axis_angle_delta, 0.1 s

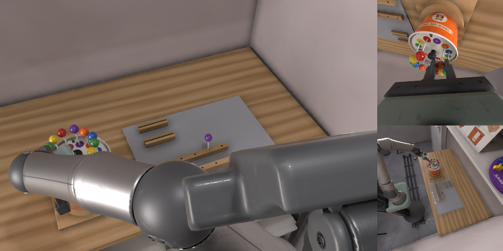R 490 334 208, 63 -19 -76, -7 95 -29, 22. Camera -118 286 944, 61 -28 -74, -39 -92 3

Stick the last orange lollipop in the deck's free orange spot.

position: -0.1 0.1 -0.4; rotation: -0.90 -0.43 0.05 0.8; gripper: 3.7
